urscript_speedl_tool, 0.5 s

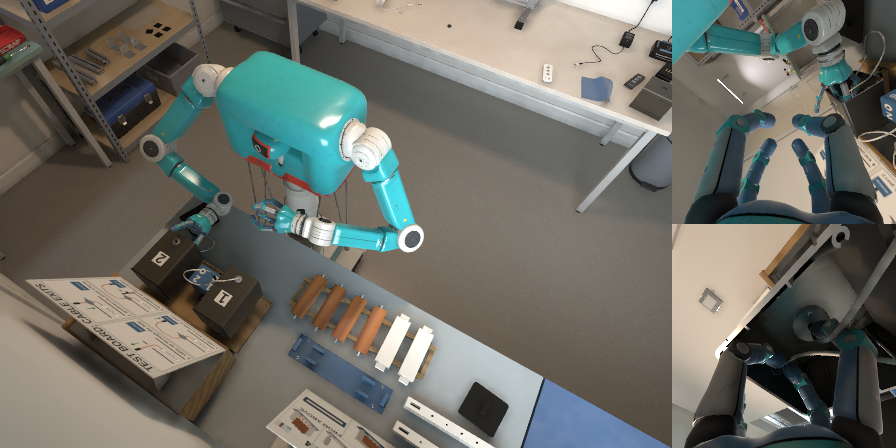R -494 1188 652, -51 -13 -85, 85 2 -52, 2, tips 0 -8 111, 47 0 123, 0 8 111, -81 0 119. L -222 1052 694, -93 7 37, 13 98 14, 29, tips 0 21 123, 22 0 123, 0 -21 123, -22 0 123. Base. Camera 1337, 1 85 53, 100 -2 0

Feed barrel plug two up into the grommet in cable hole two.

speedl(in_tool([-0.011, 0.000, 0.000, 0.00, -0.03, 0.03]), a=5) # right
rq_move(255) # right
set_thumb([0.000, 0.000, 0.000]) # right
set_index([0.000, 0.000, 0.000]) # right
set_middle([0.000, 0.000, 0.000]) # right
set_ring([0.000, 0.000, 0.000]) # right
speedl(in_tool([0.000, 0.001, 0.000, 0.00, 0.00, 0.00]), a=5) # left
rq_move(195) # left
set_thumb([0.000, 0.000, 0.000]) # left
set_index([0.000, 0.000, 0.000]) # left
set_middle([0.000, 0.000, 0.000]) # left
set_ring([0.000, 0.000, 0.000]) # left
set_base([0.000, 0.000, 0.000])
